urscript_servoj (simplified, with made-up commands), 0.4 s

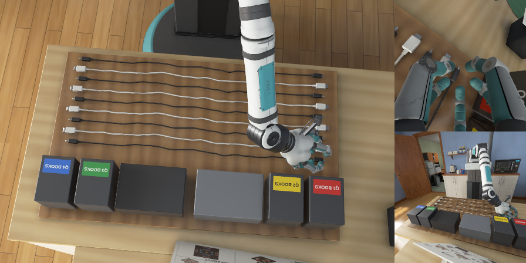R joints -16 83 58 -113 -49 162, 676 358 61, 0 72 -70, 95 -21 -22, 39, tips 0 -28 147, 26 -9 147, 16 22 146, -16 22 147, -26 -8 147. Torso joints 852. Base. Camera 1075 31 1412, -31 -2 -95, -7 100 0
servoj([-0.2797, 1.4492, 1.0061, -1.9703, -0.8468, 2.8297])
rq_move(193)
set_thumb([0.000, -0.028, 0.147])
set_index([0.026, -0.009, 0.147])
set_middle([0.016, 0.022, 0.146])
set_ring([-0.016, 0.022, 0.147])
set_little([-0.026, -0.008, 0.147])
set_torso([0.852])
set_base([0.000, 0.000, 0.0000])

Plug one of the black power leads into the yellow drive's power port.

servoj([-0.2925, 1.5251, 0.9208, -1.9633, -0.8470, 2.8407])
rq_move(192)
set_index([0.026, -0.008, 0.147])
set_ring([-0.016, 0.022, 0.146])
set_little([-0.026, -0.008, 0.146])
